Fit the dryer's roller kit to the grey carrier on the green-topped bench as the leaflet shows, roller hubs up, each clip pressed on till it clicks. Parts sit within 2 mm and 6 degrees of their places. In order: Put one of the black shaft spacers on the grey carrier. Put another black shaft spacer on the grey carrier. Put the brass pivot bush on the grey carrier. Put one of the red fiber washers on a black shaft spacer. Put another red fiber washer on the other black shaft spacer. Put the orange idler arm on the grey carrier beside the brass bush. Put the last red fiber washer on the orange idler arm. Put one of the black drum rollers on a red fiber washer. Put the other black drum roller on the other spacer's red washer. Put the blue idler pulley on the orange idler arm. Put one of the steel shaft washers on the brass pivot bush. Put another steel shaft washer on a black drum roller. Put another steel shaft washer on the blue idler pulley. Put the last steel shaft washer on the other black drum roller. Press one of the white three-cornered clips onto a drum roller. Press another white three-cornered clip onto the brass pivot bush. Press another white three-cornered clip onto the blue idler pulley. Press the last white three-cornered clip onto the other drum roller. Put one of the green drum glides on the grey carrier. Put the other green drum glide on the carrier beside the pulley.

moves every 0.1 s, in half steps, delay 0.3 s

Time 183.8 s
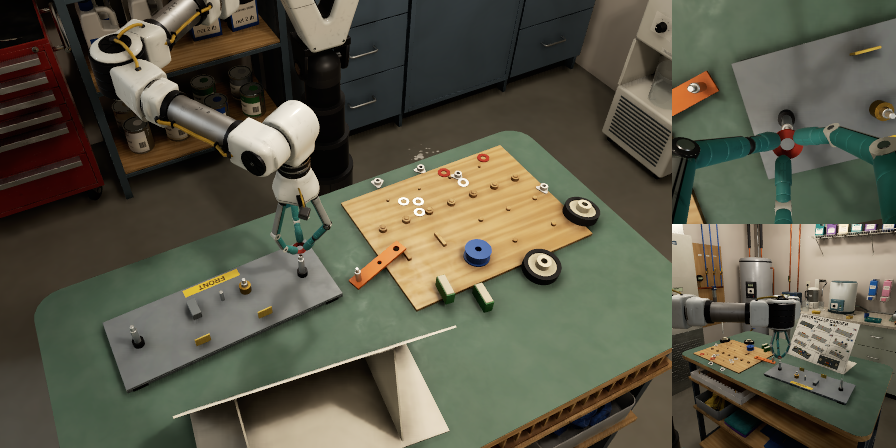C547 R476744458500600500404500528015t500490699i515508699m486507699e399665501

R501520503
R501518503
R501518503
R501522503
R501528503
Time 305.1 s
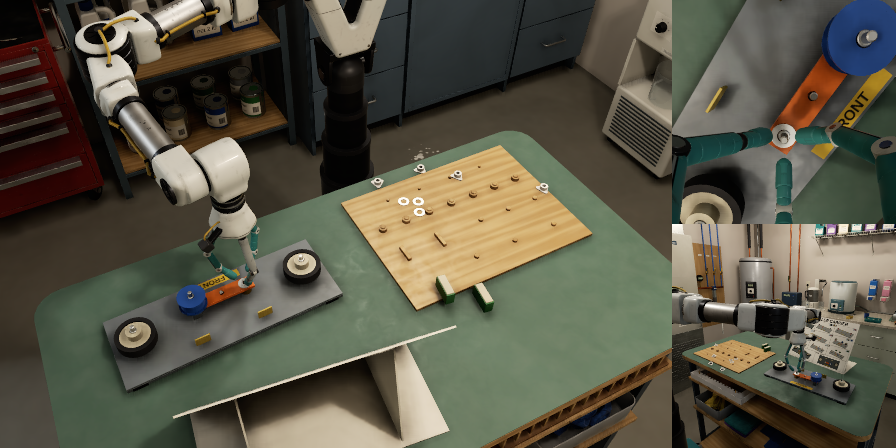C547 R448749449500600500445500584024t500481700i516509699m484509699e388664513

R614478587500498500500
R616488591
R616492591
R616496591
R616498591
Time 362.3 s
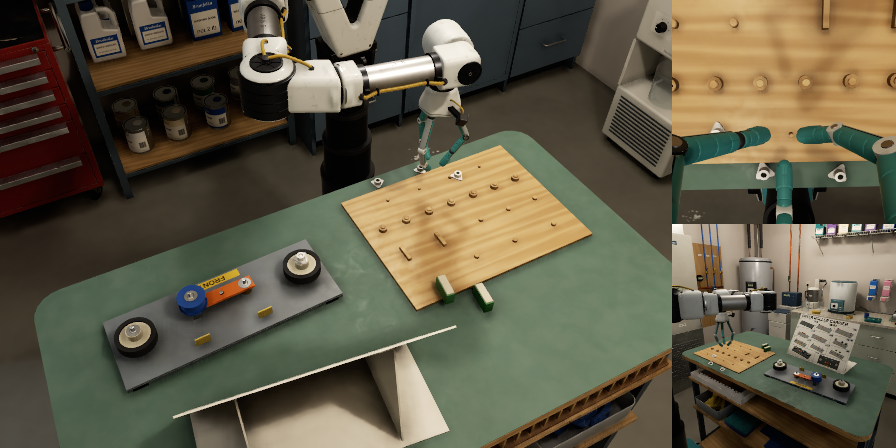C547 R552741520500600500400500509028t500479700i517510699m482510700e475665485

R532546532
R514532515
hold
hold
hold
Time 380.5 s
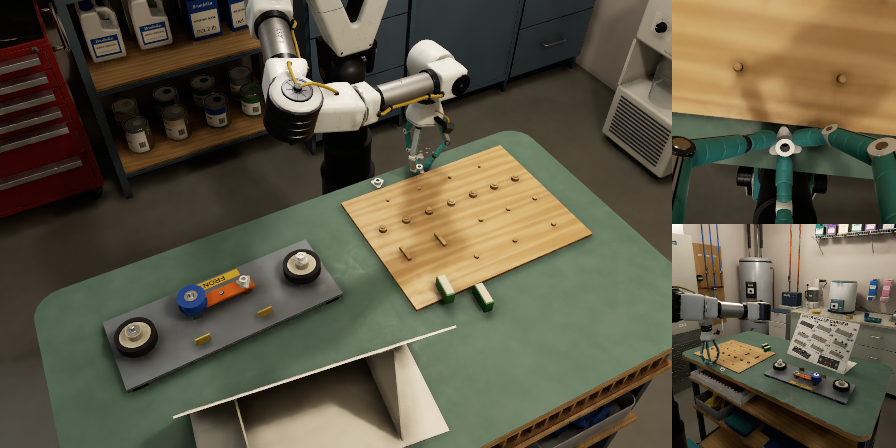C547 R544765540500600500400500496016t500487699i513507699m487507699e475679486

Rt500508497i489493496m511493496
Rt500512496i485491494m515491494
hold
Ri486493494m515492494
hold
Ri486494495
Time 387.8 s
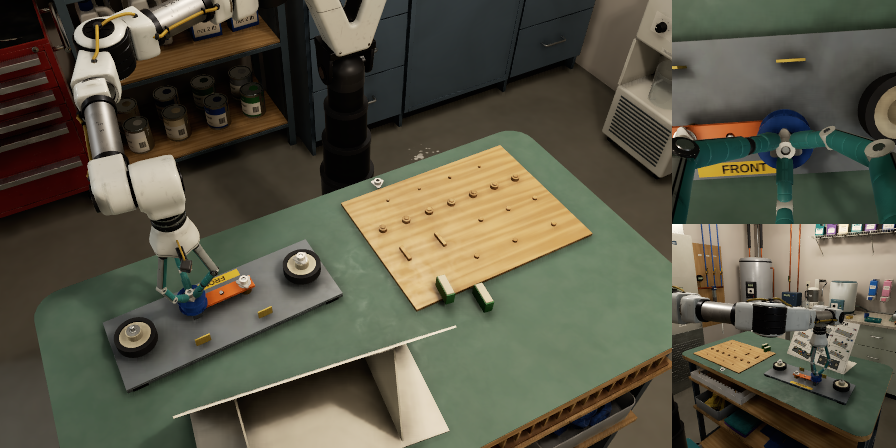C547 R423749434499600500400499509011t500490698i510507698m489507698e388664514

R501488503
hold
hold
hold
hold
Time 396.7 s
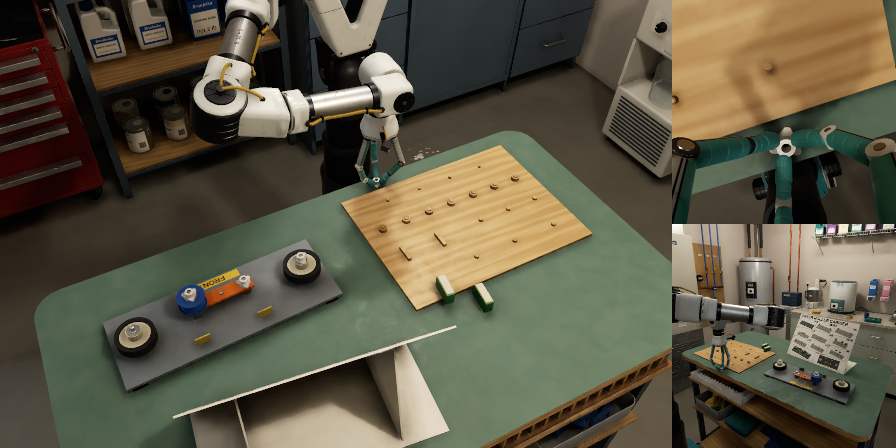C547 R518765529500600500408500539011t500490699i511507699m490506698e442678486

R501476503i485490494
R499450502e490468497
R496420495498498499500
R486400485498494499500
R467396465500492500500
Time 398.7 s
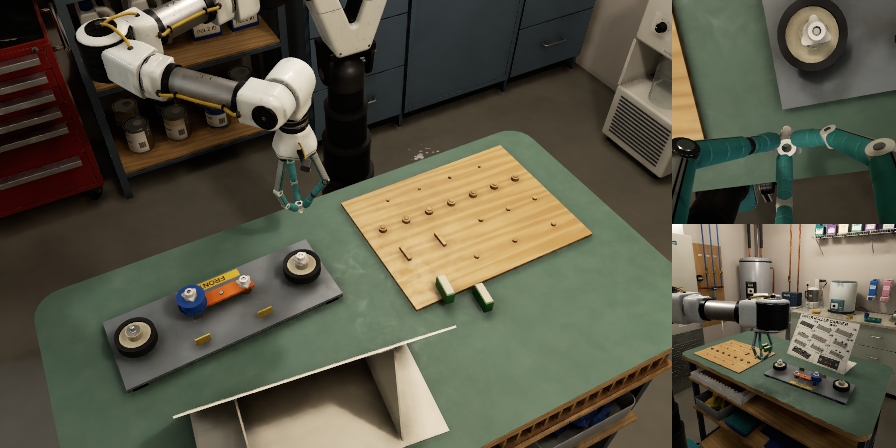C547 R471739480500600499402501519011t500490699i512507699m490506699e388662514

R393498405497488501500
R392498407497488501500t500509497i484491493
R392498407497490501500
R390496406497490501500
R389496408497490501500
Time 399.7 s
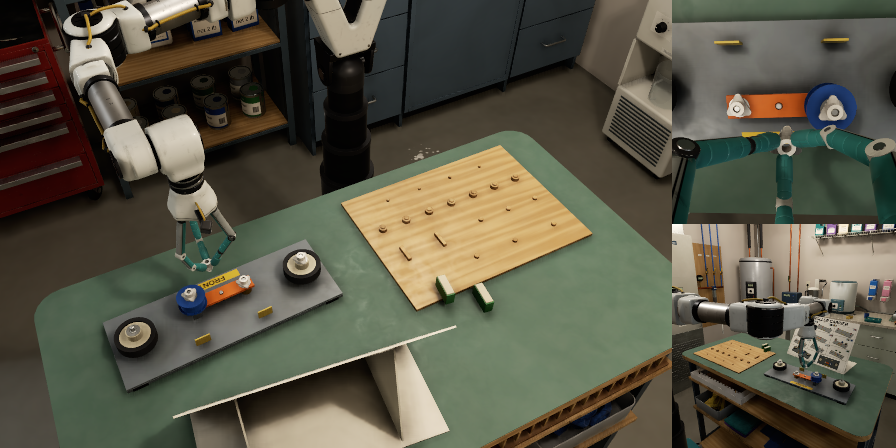C547 R429739444501600499400501504011t500490699i512507699m490506699e382663521

R396496419497490501500
R407496429497492501500
R424496443
R442496456
R464496475498498503500
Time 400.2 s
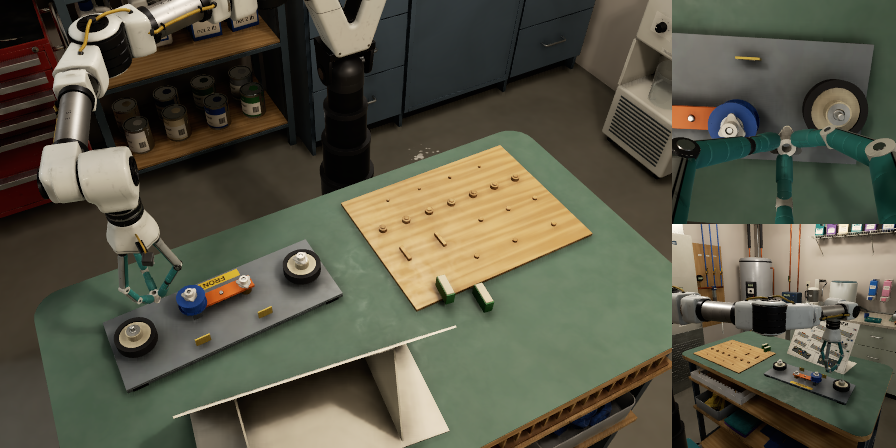C547 R406739425501600498400501496011t500490699i512507699m490506699e387662515

R482496487
hold
hold
hold
hold
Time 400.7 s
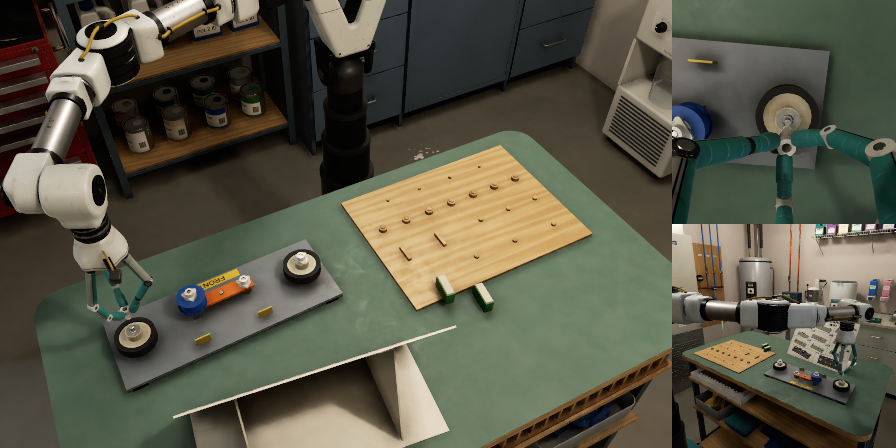C547 R398739418500600498400500495011t500490699i512507699m490506699e391662511

hold
R505508498502502501500
R508520493503504504500
R512530491504504505500
R509532492
R507528495503502504500
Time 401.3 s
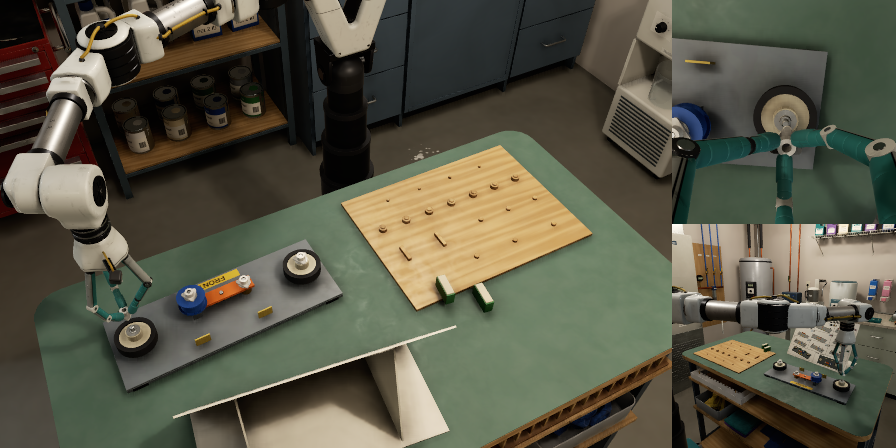C547 R398741418499600498400499495011t500490699i512507699m490506699e392663509

R504524500
R503520502
R503518504
R502512505
Rt501508497i483491492
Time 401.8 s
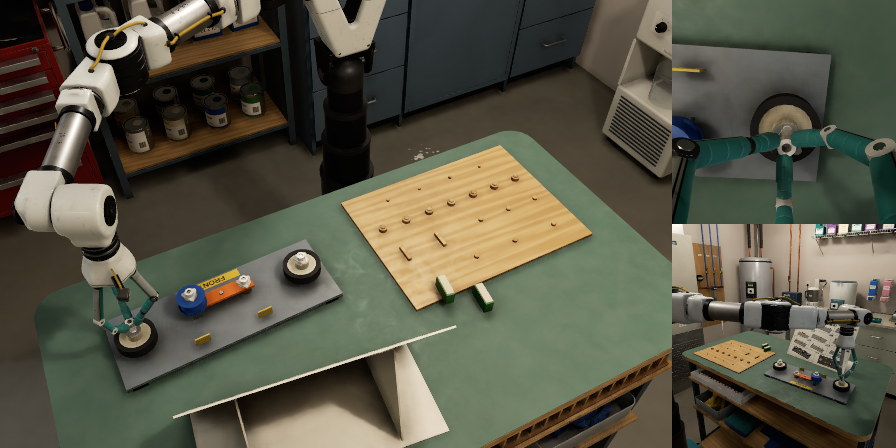C547 R399747416497600500400497497011t500490699i512507699m490506699e396665506

R502500505498500499500
hold
hold
hold
hold
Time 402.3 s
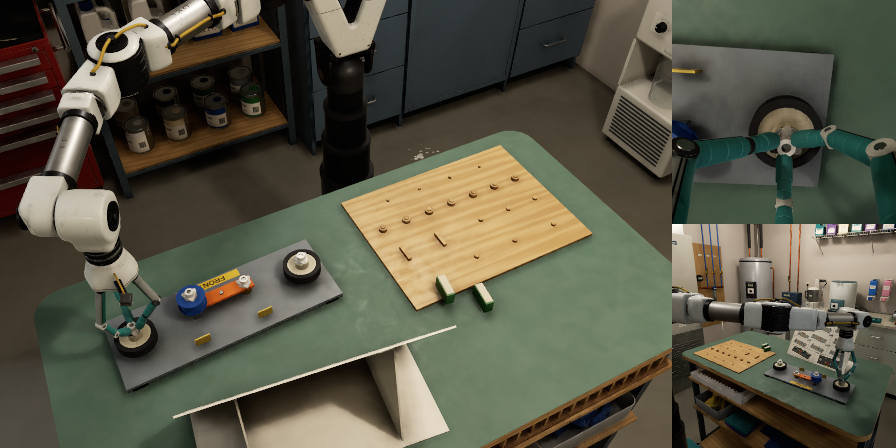C547 R399749416497600500400497497011t500490699i511507698m490506699e396665507

hold
hold
R504494505
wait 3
R502500505
R502506505
R502510505
R503514504
R503516504
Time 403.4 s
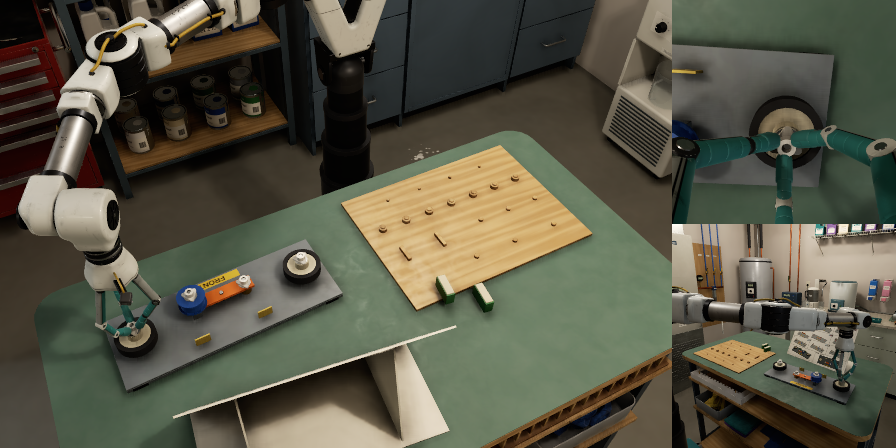C547 R399749416497600499400497497011t500490698i511507698m490506699e395665507

R503520504
R503524504t501507498i484491494
Rt500510497i485491496m513491495
R502516505
R502508505
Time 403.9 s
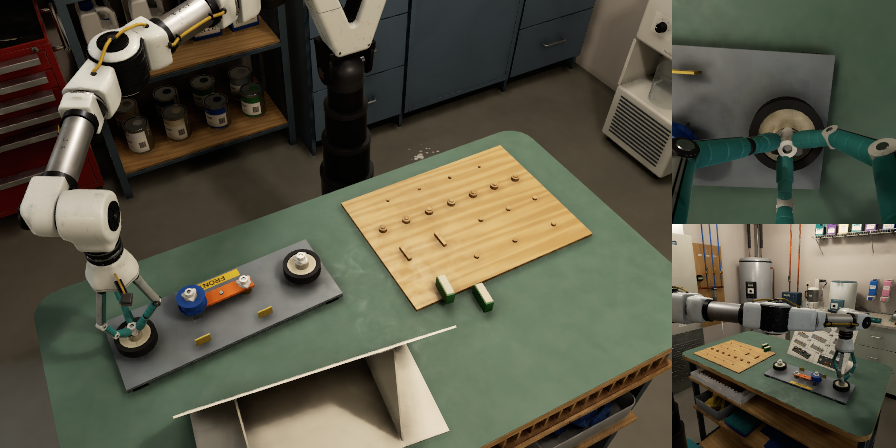C547 R399750416497600499400497497010t500491698i512508698m490507698e396666506

R500500504
R500492504
R500488504
R502486505
Ri485491494m514493494
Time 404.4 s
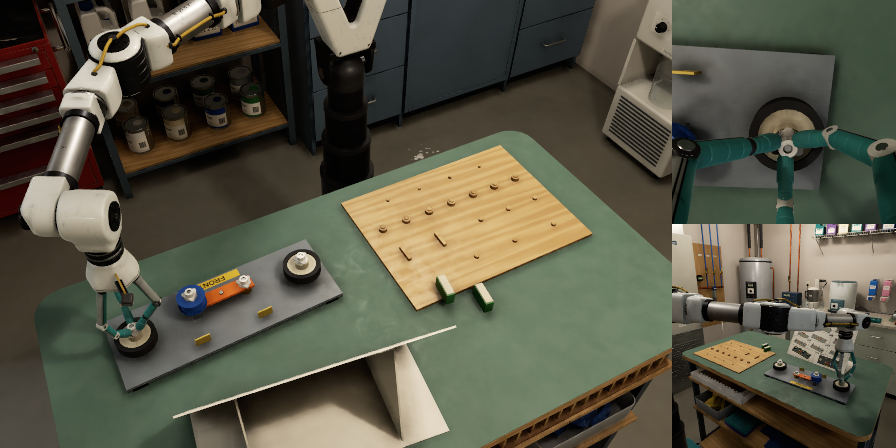C547 R399750416497600499400497497010t500491698i512508699m490507698e396666506

hold
hold
R502494505
hold
hold
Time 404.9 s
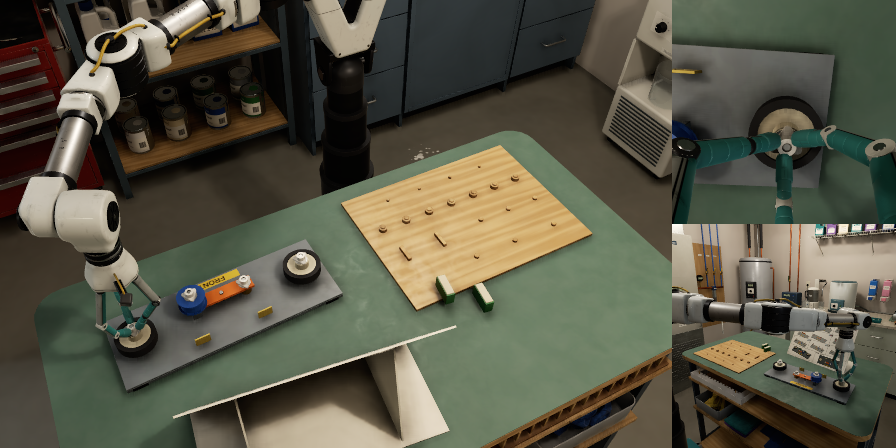C547 R399749416497600500400497497011t500490699i512507699m490506699e395666507

hold
Rt500506498i491495497m508496497
R503490506t500501500i498499500m501499500
R503488504t500499500i501500500m499500500
Rt500499500i501501500m499501500
R503492504t500498499i501501499m498501499
Rt500497500i502501500m498502500
Rt500491500i506503499m494504500
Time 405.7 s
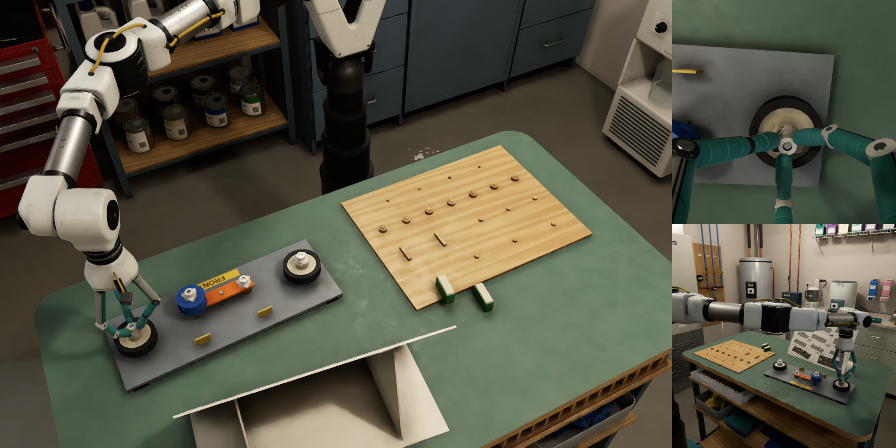C547 R399749416497600499400497497014t500489699i514508700m489506699e395665507

Rt500491501i505502500m494503501
hold
Rm498501500
Rt500499500m499501500
hold
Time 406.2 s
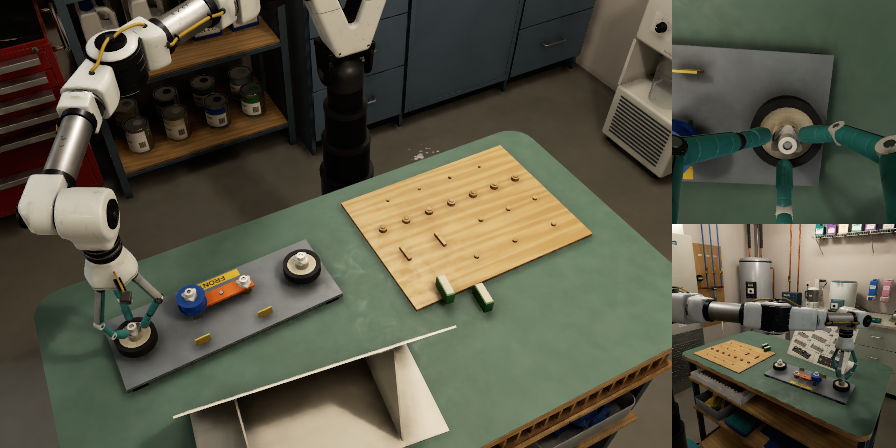C547 R399748416497600499400497497029t500479699i519511699m482510699e395665507

R504488505500502500500
R508468507500504500500m499500500
R525454509500508500500
R558452514500516500500
R592460520500524500500
R621470525500530500500
R638480527500534500500
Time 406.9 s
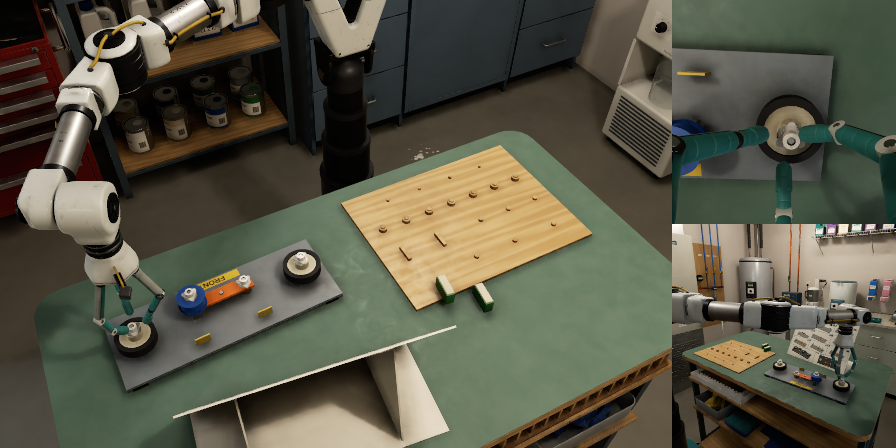C547 R402743417497600499400497501031t500478699i519511700m481511699e395664507

R645488529499536497500
R649492529499538497500
R649496529499538497500
R648496530501538498500
R650496531501538498500e546498466
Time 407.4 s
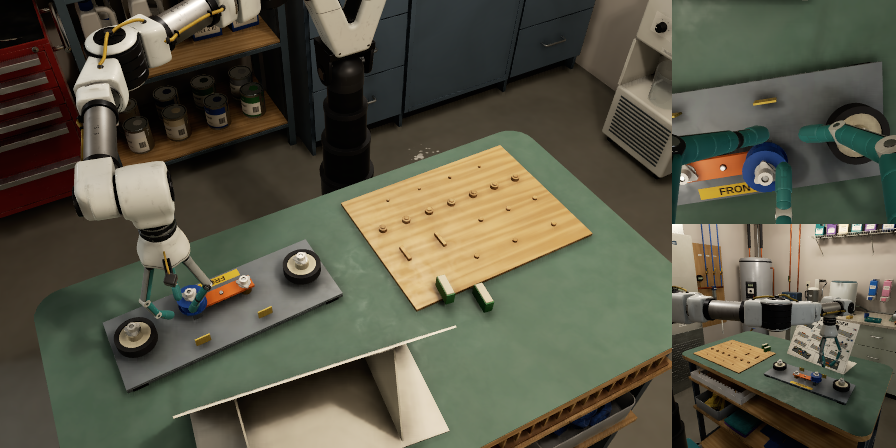C547 R428740421498600499403498523031t500478699i519511700m480511699e397663505

R648496530501538498500
R649496529498536499500
R649498529498536499500
R649498529498536499500
R648498530501538498500
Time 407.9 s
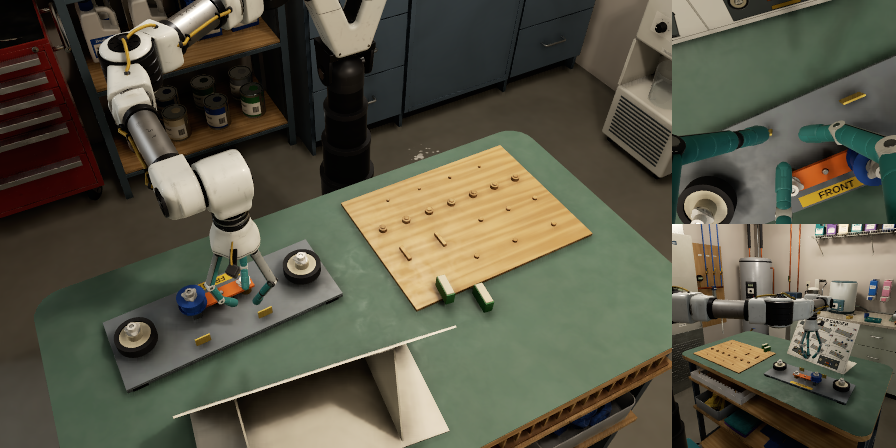C547 R454740426498600500411498545031t500478699i519511700m480511699e404663500

R648496530501538498500
R648498530501538498500
R649498529498538499500
R649498529498538499500
R649496529498536499500e601498472
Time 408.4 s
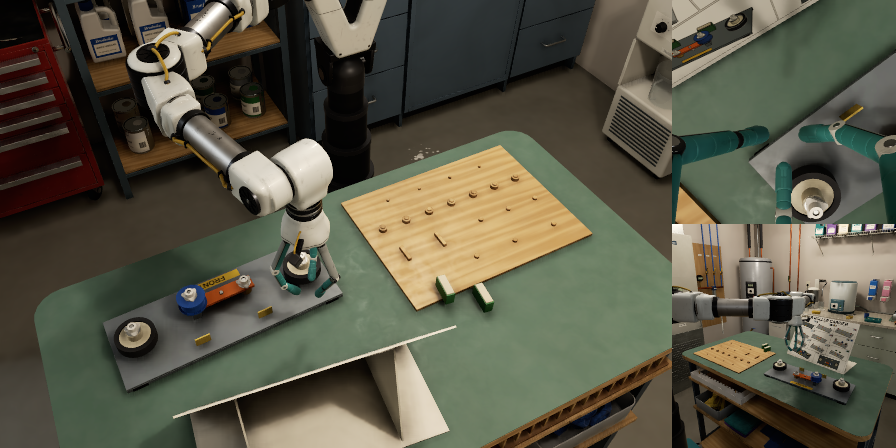C547 R487740431499600500427499568031t500478699i519511700m480511699e421664491

R648496530499536497500
R646496529499536497500
R646500529499538497500
R647504528500538500500
R643510528500536500500
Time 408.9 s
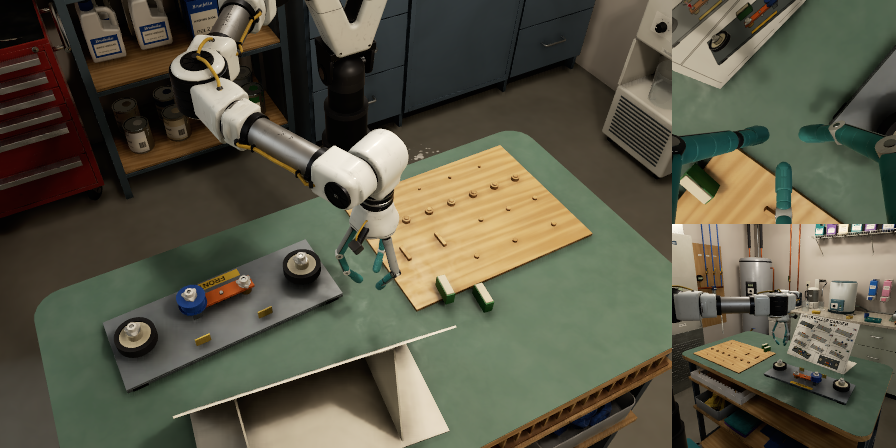C547 R516740436499600500446500584031t500478699i519511700m480511699e442663485

R632518526498532499500
R609528522498526499500
R579536519498518499500
R549536514
R526526508
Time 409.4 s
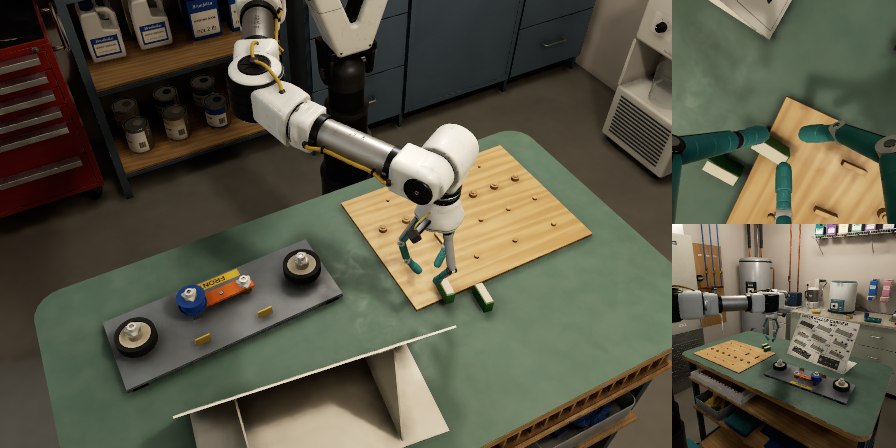C547 R541742440499600500466499594031t500478699i519511700m480511699e461665483

hold
hold
hold
hold
R500498504
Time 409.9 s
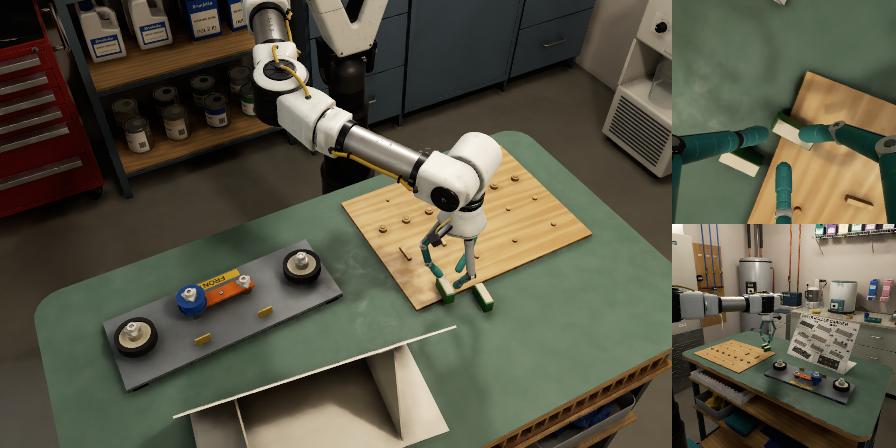C547 R549748441500600500471500596031t500478699i519511700m480511699e471668484

hold
R500508504
R499520502
R497534501
R497542501
R499546502498498499500
R499546502
R498538503
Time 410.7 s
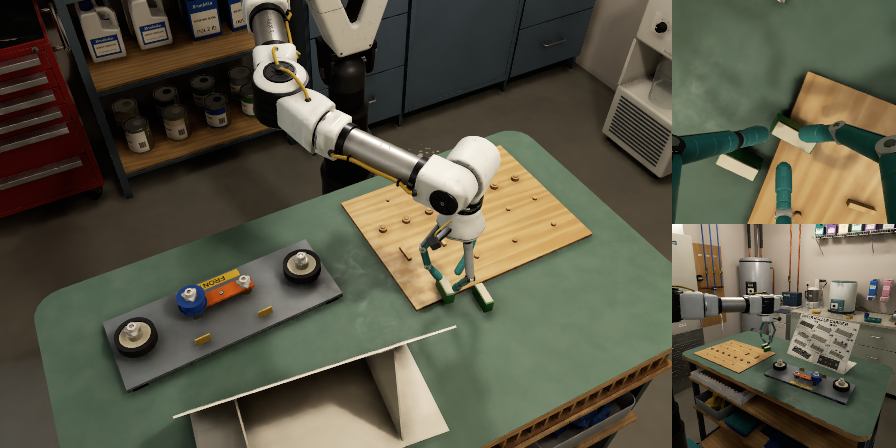C547 R549751441500600500471500596031t500478699i519511700m480511699e471670484

R501528503
R501514503
hold
hold
hold
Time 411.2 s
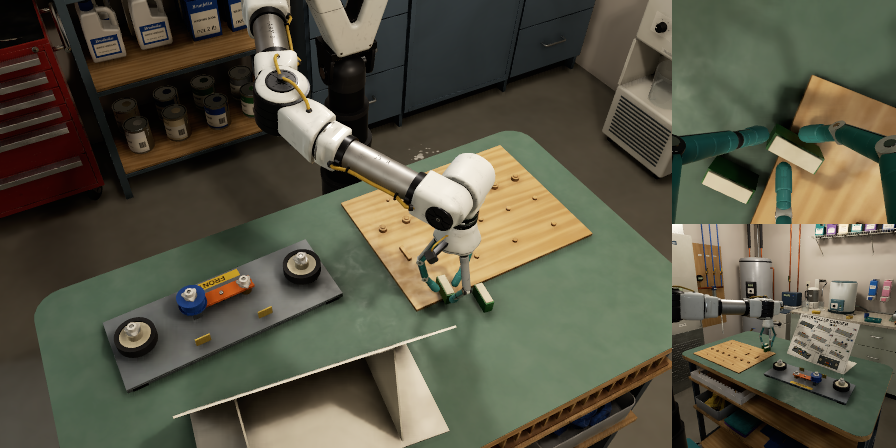C547 R549759441500600500470500596031t500478699i519511700m480511699e471674485

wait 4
R499498502
hold
hold
hold
Rt500501500i498499500m501500500
Rt500504500i496498500m504498500
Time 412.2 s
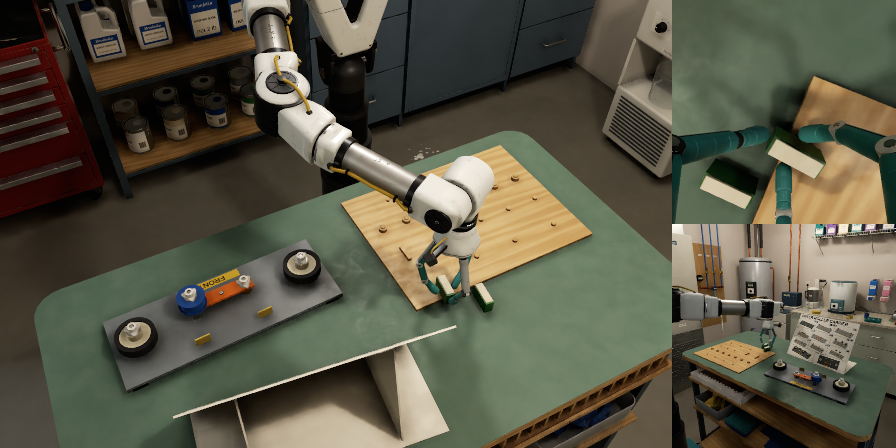C547 R549760441500600500471501596031t500478699i519511700m480511699e471674485

Ri496498500
Rt500504500i496498500m504498500
Rt500504500i496497500m504498500
Rt500504500i496497500m504498500
Rt500500501i499500500m501500500
Rt500503499i494497498m506497498
Rt500505498i492497497m507496497
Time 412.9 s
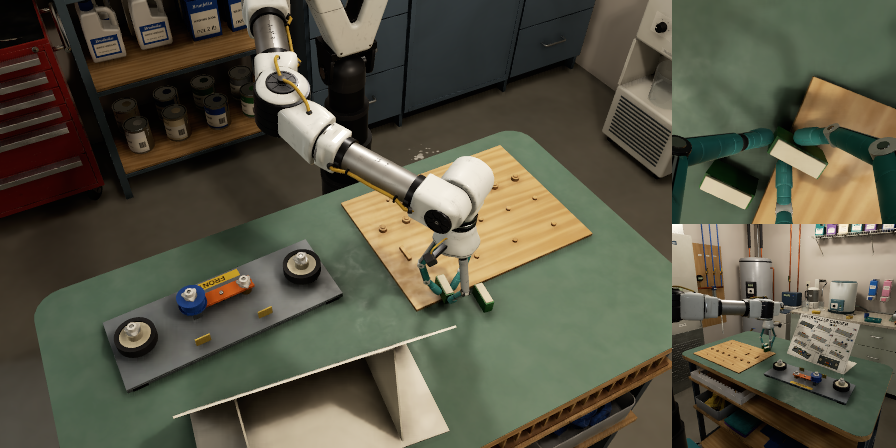C547 R549760441500600500471501596020t500483699i514508700m485509700e471674485

Rt500507498i491495497m508495497
hold
Rt500505499m508496498
Rt500503499m509497498
Ri492497497
hold
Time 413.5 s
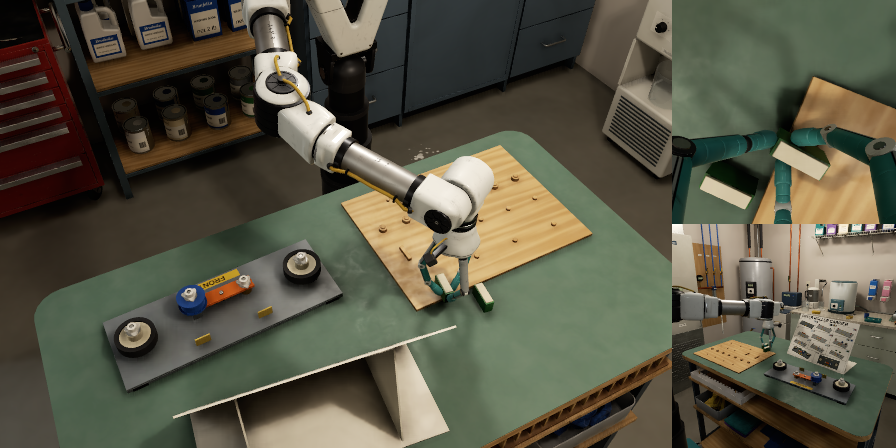C547 R549760441500600500471501596016t500487699i513506699m486507699e471674485

R500496504
R500480504
R500458504500502500500
R495430502500512500500
R484410500500524500500i491498497m509498497
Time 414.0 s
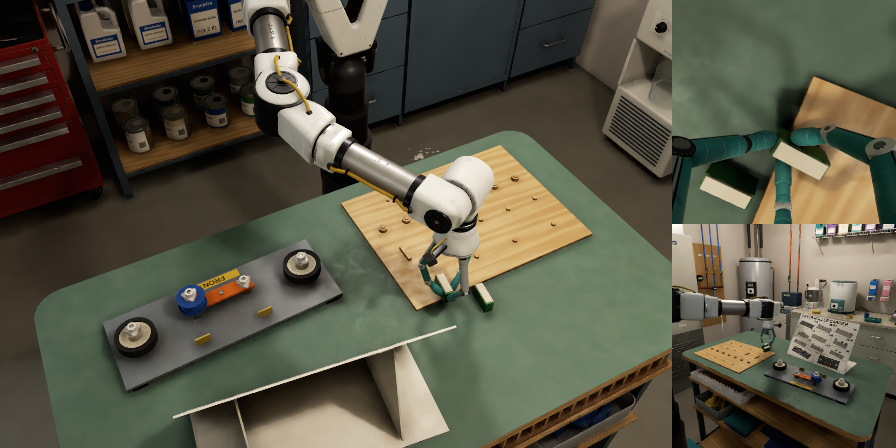C547 R549760441500600500470500596016t500486699i513506699m486507700e471674485

R458402497500536500500
R429408492502544501500
R403424489502550501500
R383442487502552501500
R374462487500552500500
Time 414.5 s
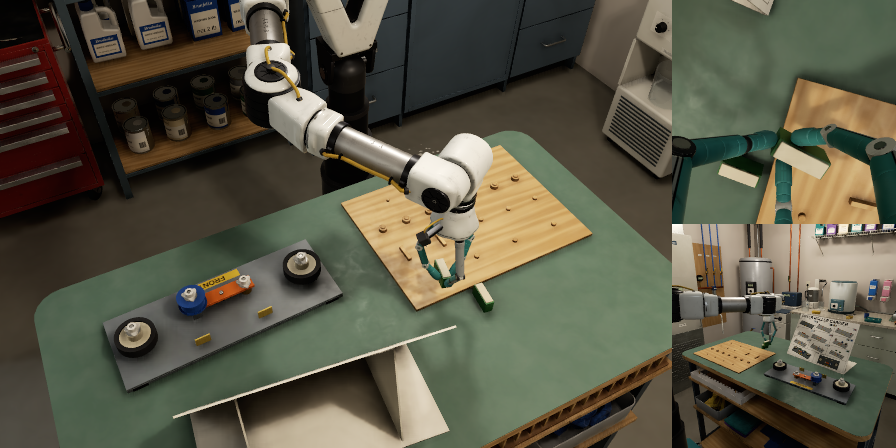C547 R545746441500600499483501599016t500487699i513507699m486507699e467668484

R368476486500552500500
R368488486500552500500
R366494485502552501500t500501499m509499497e398494518
R366496485502552501500
R366496485502552501500
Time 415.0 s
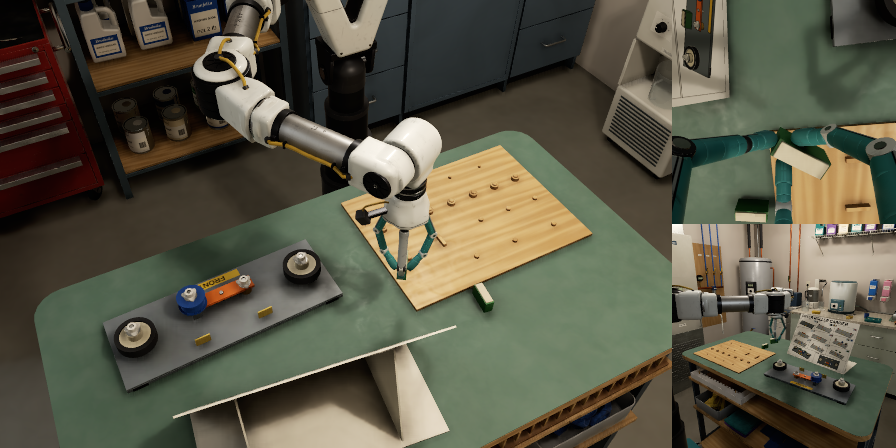C547 R519737437501600499522501598016t500487699i513507699m486508699e442663484

R368496486502552501500t500501500i491499497m509498497
R366498485502552501500
R366500485500552500500
R366500485499552502500
R366506485499552502500
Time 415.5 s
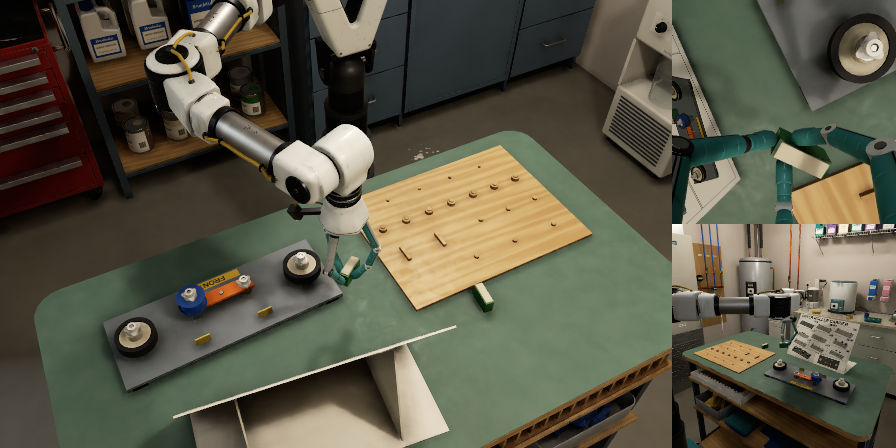C547 R493737434500600500555500584017t500486699i513507699m487508699e423662490

R370510487499550502500
R379522487500548500500i490499497
R394532489500544500500t500501500
R422540493500532500500
R449544497499520502500
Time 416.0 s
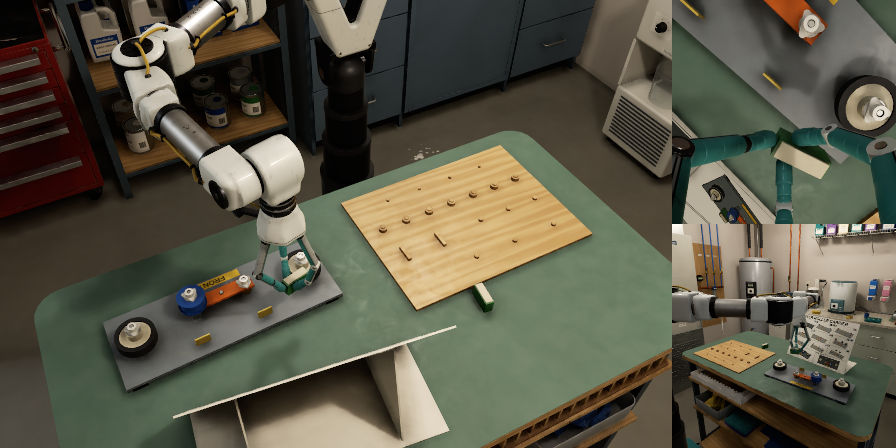C547 R469738430500600500578500562017t500486699i513507699m487508699e410663496

R475534500499510502500
hold
hold
hold
hold
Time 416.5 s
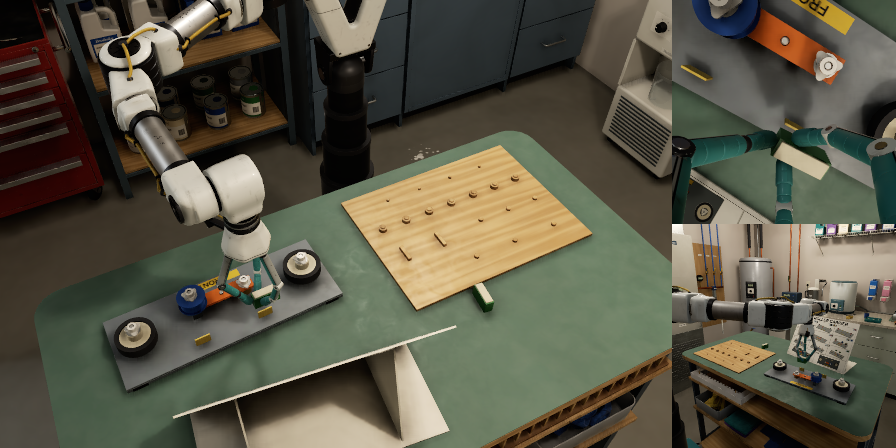C547 R455747429500600500588500547017t500486699i513507699m486508699e403666501

R498508503
R494520506501500498500
R493530508501502498500
R493534508
R497530505
R500524504498500499500
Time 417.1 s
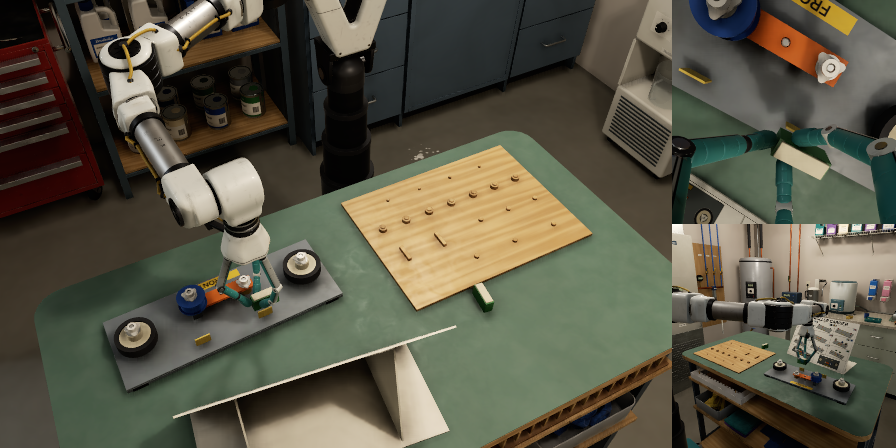C547 R455749429500600500588500547017t500486699i513507699m486508699e402667501

R501520503
R500518504
R501518503
R501516503
R501514503
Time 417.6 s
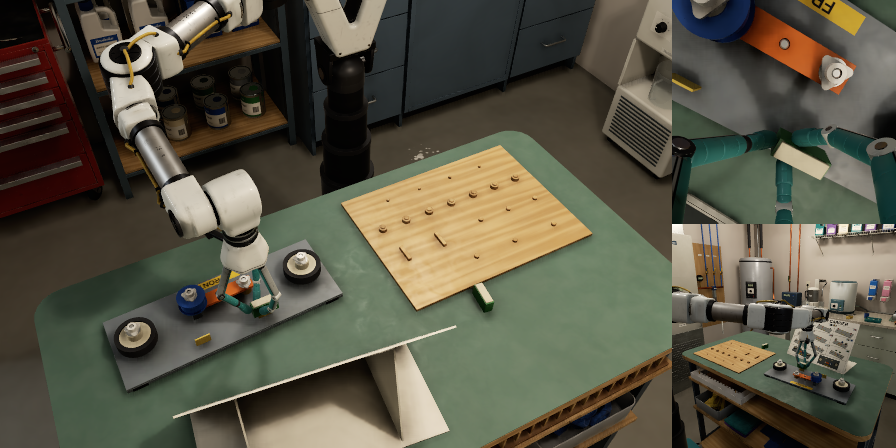C547 R454754429501600500589499546017t500486699i513507699m486508699e402668502

R501512503e504502497
Re505498496
hold
hold
hold
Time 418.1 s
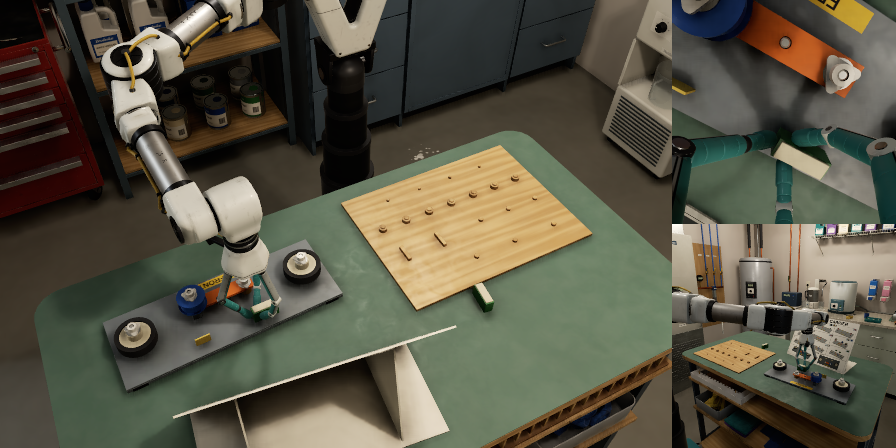C547 R454758429501600500589499546017t500486699i513507699m486508699e402669502

hold
Ri493499498m507498498
Ri498500499m502499499
Rt500499500i501500500m499500500
Rt500498500i501501500m499501500
Rt500497500i501501500m499501500
Rt500497500i502502500m498502500
Rt500495500i504503500m496503500
Rt500495500m497502500
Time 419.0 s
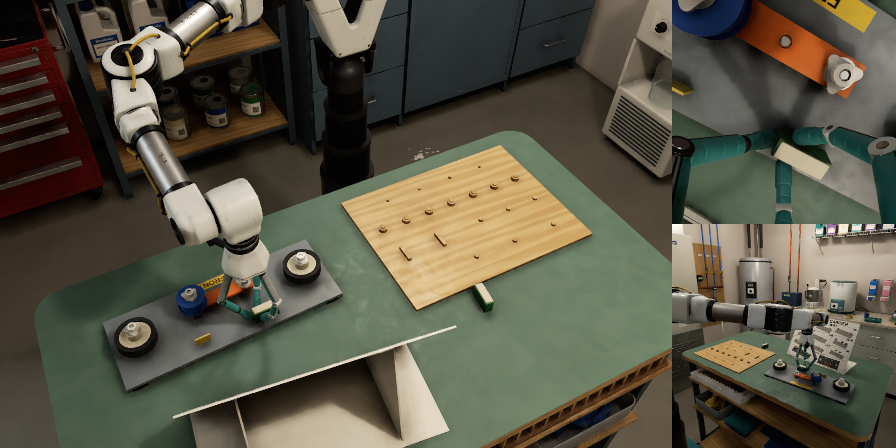C547 R454759429501600500589499546020t500485699i515508699m485508699e402669501

Ri503502500m498501500
Rt500498501
hold
hold
R501492503
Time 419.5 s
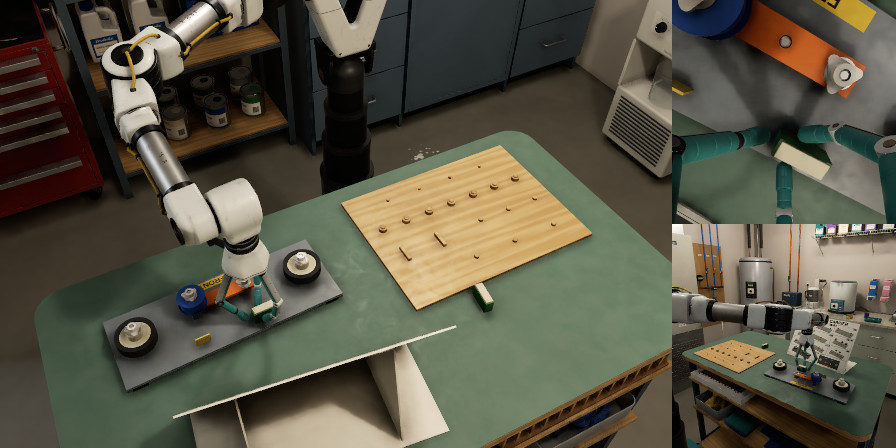C547 R454759429501600500589499546031t500478699i519511699m481511699e402669501

R503472504500496500500
R507448504500492500500
R528424507500480500500
R555412508500470500500
R591420510500458500500
R620434510500454500500
R640456512499450502500
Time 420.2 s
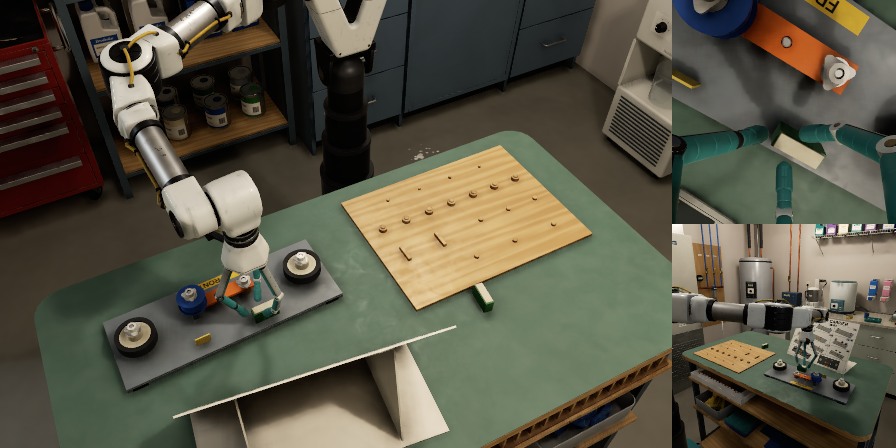C547 R455753429501600500587499550032t500477700i519511699m481511699e402667502

R651472514499448502500
R654486516499448502500
R654492516500448500500
R654496516500448500500e610498459
R654496516500448500500
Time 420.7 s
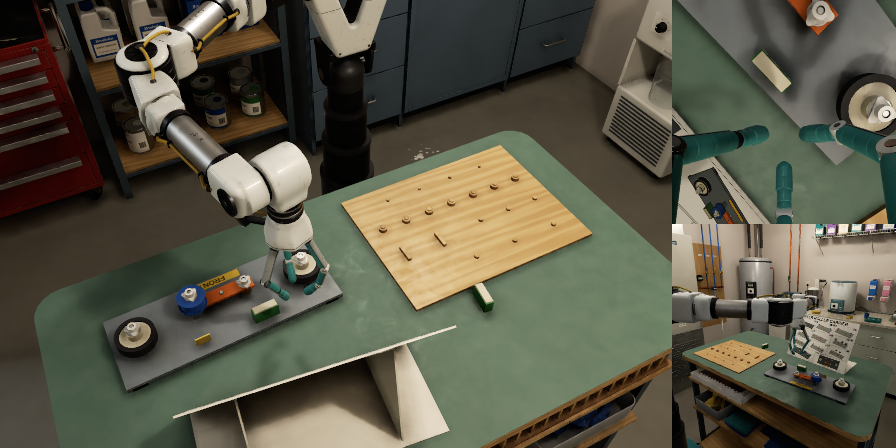C547 R480741431501600500565500576032t500478700i519511699m481511699e418664492

R656496516500448500500
R656496516500448500500
R656498516500450500500
R655498514498450499500
R654498516498448499500
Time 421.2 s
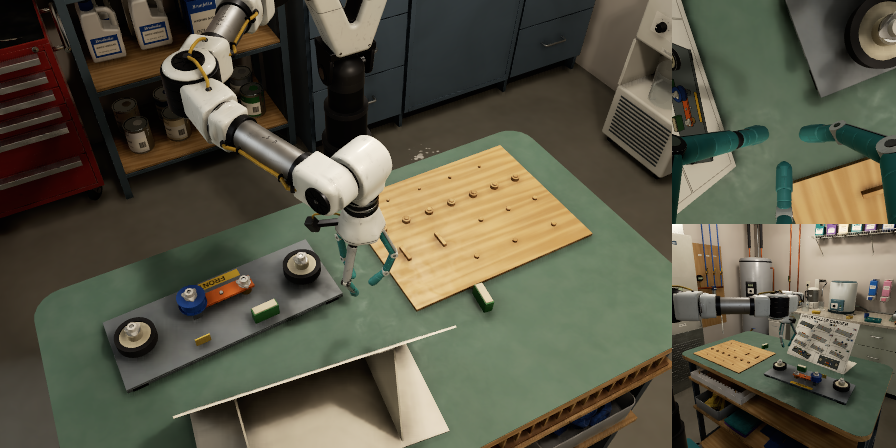C547 R511741433500600501534499594032t500478700i519511699m481511699e441664485

R654500516498448499500
R654504516498448499500
R652512515498450499500
R639522514498452499500
R620534515498458499500
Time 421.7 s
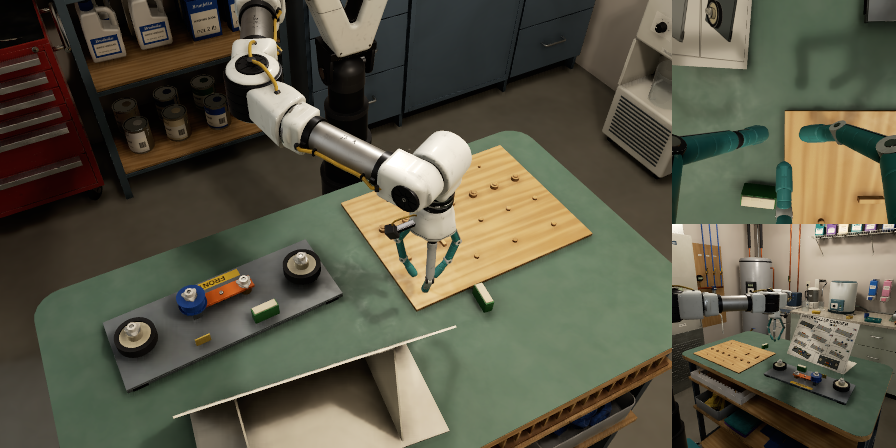C547 R538741435500600501503499600032t500478700i519511699m481511699e463664483

R585544511498470499500
R555548508498482499500
R528534504
hold
R503506504
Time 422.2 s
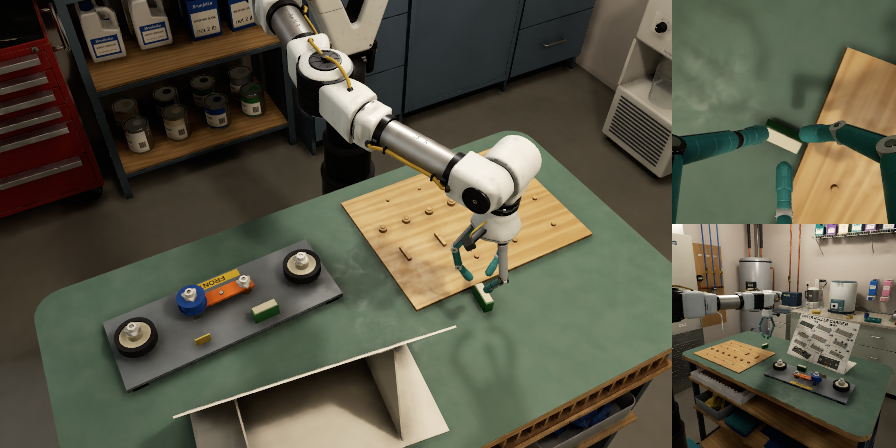C547 R565746437500600501472498596032t500478700i519511699m481511699e493667489

hold
hold
hold
R500508504
R498520503497498501500
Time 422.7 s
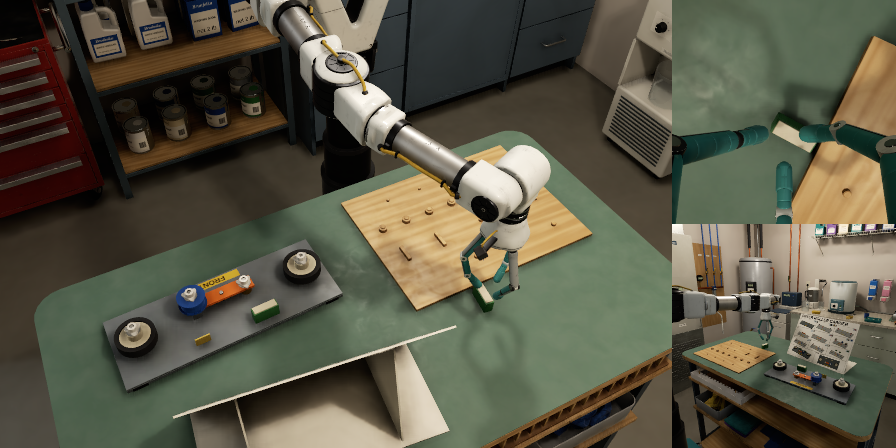C547 R568751437500600501469499595032t500478700i519511699m481511699e497670492

R498532503
R498538503
R498542503
R500542504
R500532504
